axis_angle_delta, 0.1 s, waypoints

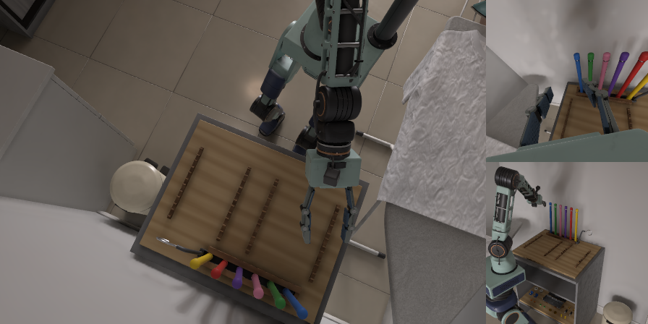R 534 291 373, 65 51 -57, 61 -79 0, 70. Base. Camera 647 159 1100, -17 -14 -97, -60 80 -1

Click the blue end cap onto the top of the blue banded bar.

position: -1.8 -0.4 0.2; rotation: 0.76 0.48 0.43 0.8
base: 0.0 0.0 0.0
